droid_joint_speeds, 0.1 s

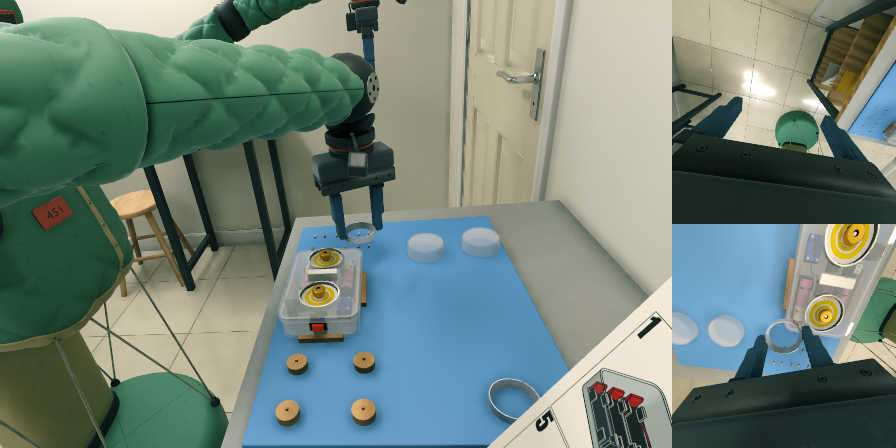R joints 119 40 -113 110 -71 79 135, 718 -133 90, 1 0 -100, -94 -33 -1, 49. L joints 127 52 -109 97 113 -98 43, 762 339 258, 0 0 -100, 0 -100 0, 110. Torso joints 451. Base. Camera 737 -693 402, -9 87 -48, 99 4 -11

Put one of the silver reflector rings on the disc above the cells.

[0.07, 0.20, -0.02, 0.28, -0.03, 0.02, 0.09, 0.65, -0.01, 0.00, 0.00, -0.01, 0.00, 0.00, -0.01, 0.00, 0.000, 0.000, 0.000, 0.00]
